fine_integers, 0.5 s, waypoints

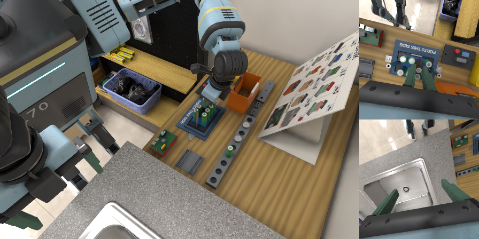R 461 -101 329, 0 0 -100, 0 100 0, 110. L 408 375 89, -31 -4 -95, -12 99 0, 17. Base. Camera 701 -58 692, -42 42 -80, 76 65 -6
46064,-10074,32860,15,31402,16,11000,40769,37503,8856,1628,-28178,253,1669,0,0,0

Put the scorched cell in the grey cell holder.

46095,-10074,32833,15,31407,16,11000,40630,37473,9628,1640,-28499,286,784,0,0,-1
